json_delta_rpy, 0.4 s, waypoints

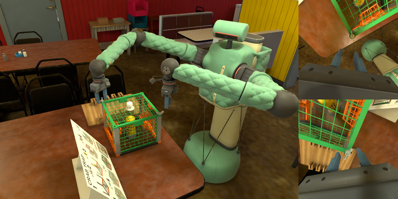R 971 -155 226, 0 1 -100, 91 41 0, 50. L 733 180 291, 0 0 -100, -79 -61 0, 34. Camera 1338 915 903, -47 -71 -53, -83 55 0

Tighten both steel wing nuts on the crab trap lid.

{"right": {"position": {"x": 0.5, "y": 0.2, "z": -0.1}, "rotation": {"roll": -0.5, "pitch": 0.0, "yaw": 51.5}}, "left": {"position": {"x": -20.8, "y": 42.7, "z": 6.2}, "rotation": {"roll": 0.1, "pitch": 0.2, "yaw": 0.4}}}
